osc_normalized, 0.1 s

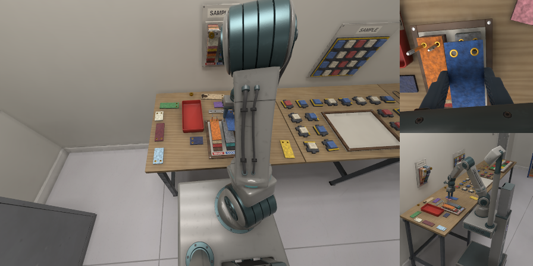R 474 -53 119, 3 8 -100, -2 -100 -8, 47. Base. Head -5 56. Camera -6 144 695, 56 -5 -83, -9 -100 0

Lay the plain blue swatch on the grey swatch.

[0.000, -0.002, -0.012, 0.000, 0.000, 0.000, 0.33, 0.000, 0.000, 0.000, 0.000, 0.000]
